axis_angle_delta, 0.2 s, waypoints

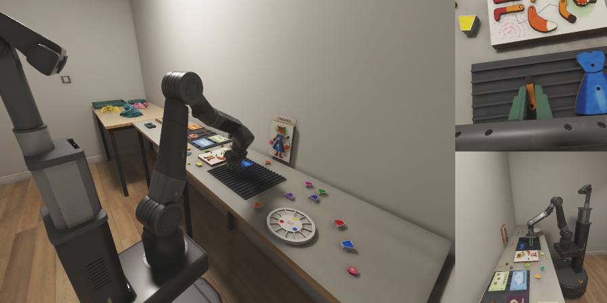R 523 102 830, 10 48 -87, 98 -21 0, 11. Base. Camera -177 -565 1342, 65 64 -40, 70 -72 -1

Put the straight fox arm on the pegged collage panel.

position: 0.1 0.2 1.1; rotation: -0.27 -0.34 0.90 0.6; gripper: 0.8
